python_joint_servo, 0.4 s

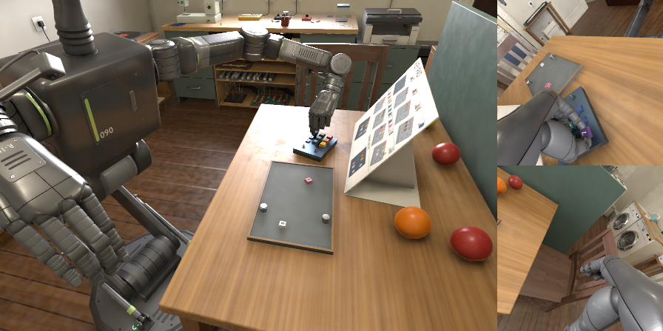R joints 103 73 -56 127 -96 98 -128, 410 -293 289, 0 0 -100, 100 0 0, 96, tips 15 -12 123, 21 106 124, 4 106 125, -13 107 122, -28 104 102. L joints 97 70 -103 61 133 -89 -110, 448 491 42, 0 0 -100, 10 100 0, 4, tips 15 -33 124, 16 -59 126, 7 -44 70, -10 -41 62, -21 -40 56. Torso joints 190. Camera 704 -387 560, -42 68 -60, 87 50 -4
right.servo_j([1.803, 1.267, -0.979, 2.221, -1.671, 1.705, -2.242])
right.gripper.move(0.096)
right.move_thumb(0.015, -0.012, 0.123)
right.move_index(0.021, 0.106, 0.124)
right.move_middle(0.004, 0.106, 0.125)
right.move_ring(-0.013, 0.107, 0.122)
right.move_little(-0.028, 0.104, 0.102)
left.servo_j([1.694, 1.218, -1.800, 1.059, 2.313, -1.546, -1.923])
left.gripper.move(0.004)
left.move_thumb(0.015, -0.033, 0.124)
left.move_index(0.016, -0.059, 0.126)
left.move_middle(0.007, -0.044, 0.070)
left.move_ring(-0.010, -0.041, 0.062)
left.move_little(-0.021, -0.040, 0.056)
torso.move(0.190)

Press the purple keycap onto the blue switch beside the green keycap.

right.servo_j([1.805, 1.265, -0.979, 2.220, -1.671, 1.707, -2.242])
left.servo_j([1.665, 1.209, -1.799, 1.046, 2.319, -1.529, -1.942])
left.gripper.move(0.000)
left.move_thumb(0.016, -0.038, 0.123)
left.move_index(0.016, -0.055, 0.125)
left.move_middle(0.007, -0.044, 0.069)
left.move_little(-0.021, -0.040, 0.055)
